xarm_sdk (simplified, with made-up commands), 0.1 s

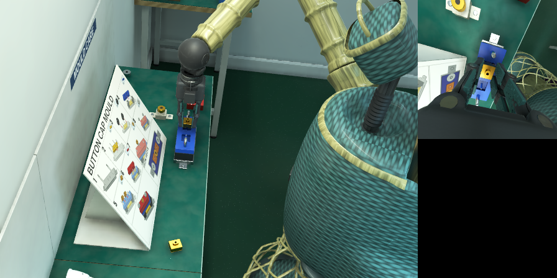R 550 -24 94, 0 -1 -100, -92 -39 1, 26. Camera 86 1070 1099, 25 -70 -67, -90 -42 10
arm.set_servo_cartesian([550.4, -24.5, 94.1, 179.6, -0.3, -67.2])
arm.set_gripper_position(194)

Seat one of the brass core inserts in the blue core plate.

arm.set_servo_cartesian([550.1, -23.5, 88.9, 179.6, -0.3, -67.2])
arm.set_gripper_position(119)
